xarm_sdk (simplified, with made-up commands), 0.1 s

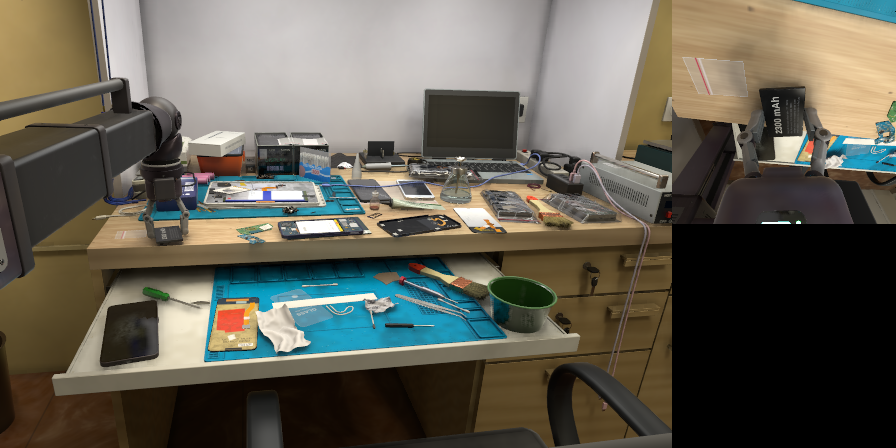R 179 782 95, 0 0 -100, 98 21 0, 43. Camera 325 -67 429, 17 92 -36, 98 -17 3
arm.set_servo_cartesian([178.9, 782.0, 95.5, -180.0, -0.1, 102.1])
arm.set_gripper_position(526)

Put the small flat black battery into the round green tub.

arm.set_servo_cartesian([178.5, 781.8, 121.5, -180.0, -0.1, 102.1])
arm.set_gripper_position(451)
